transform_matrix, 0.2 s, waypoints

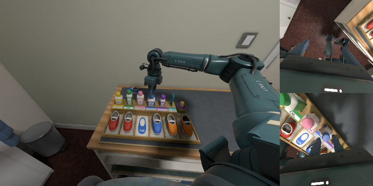R 481 -291 140, 1 -1 -100, 53 -85 2, 37. L 330 237 252, 0 0 -100, 0 -100 0, 110. Base. Camera 109 -37 461, 73 -34 -59, -43 -90 0
right matrix: 0.851 0.525 0.011 0.481 0.526 -0.851 -0.011 -0.291 0.004 0.016 -1.000 0.140; gripper: 0.037
left matrix: 1.000 0.000 0.000 0.330 0.000 -1.000 0.000 0.237 0.000 0.000 -1.000 0.252; gripper: 0.110
base: 0.000 0.000 0.000

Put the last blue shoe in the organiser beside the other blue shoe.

right matrix: 0.850 0.525 0.054 0.505 0.525 -0.851 0.017 -0.289 0.054 0.014 -0.998 0.182; gripper: 0.059
left matrix: 1.000 0.000 0.000 0.329 0.000 -1.000 0.000 0.237 0.000 0.000 -1.000 0.252
